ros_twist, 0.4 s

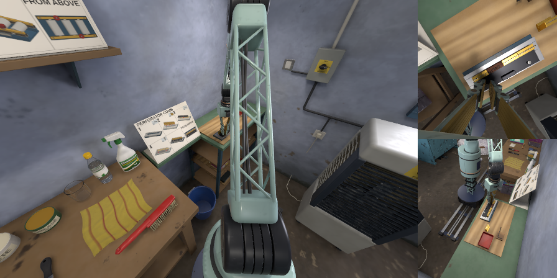R 529 -599 916, 0 0 -100, -60 -80 0, 12. Base. Camera 36 147 1600, 50 -57 -65, -75 -66 0

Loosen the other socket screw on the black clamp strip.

twist: {linear: {x: 0.000, y: 0.000, z: 0.000}, angular: {x: 0.00, y: 0.00, z: 0.00}}
gripper: {position: 0.000}
cmd_vel: {linear: {x: 0.000, y: 0.000}, angular: {z: 0.000}}
